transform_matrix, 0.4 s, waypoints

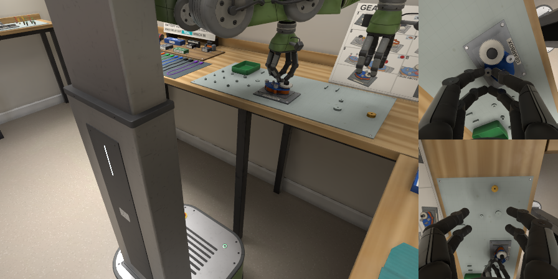R 463 -402 992, 0 1 -100, -100 0 0, 66, tips 18 -41 147, 18 41 147, -18 41 147, -18 -41 147. L 443 -137 910, 0 0 -100, -85 53 0, 10, tips 19 12 147, 18 -14 146, -18 -7 144, -18 6 144. Base. Camera -403 -530 1246, 63 55 -55, 64 -77 -2
right matrix: 0.001 -1.000 0.002 0.463 -1.000 -0.001 0.005 -0.402 -0.005 -0.002 -1.000 0.992; gripper: 0.066; thumb: 0.018 -0.041 0.147; index: 0.018 0.041 0.147; middle: -0.018 0.041 0.147; ring: -0.018 -0.041 0.147
left matrix: -0.527 -0.850 0.000 0.443 -0.850 0.527 0.002 -0.137 -0.001 0.001 -1.000 0.910; gripper: 0.010; thumb: 0.019 0.012 0.147; index: 0.018 -0.014 0.146; middle: -0.018 -0.007 0.144; ring: -0.018 0.006 0.144
base: 0.000 0.000 0.000

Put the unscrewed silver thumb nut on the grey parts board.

right matrix: 0.001 -1.000 0.002 0.463 -1.000 -0.001 0.005 -0.402 -0.005 -0.002 -1.000 0.991; gripper: 0.067
left matrix: -0.527 -0.850 -0.001 0.447 -0.850 0.527 0.003 -0.136 -0.002 0.002 -1.000 0.917; gripper: 0.000; thumb: 0.019 0.007 0.144; index: 0.018 -0.005 0.144; middle: -0.018 -0.005 0.144; ring: -0.018 0.004 0.143
base: 0.001 0.000 0.000
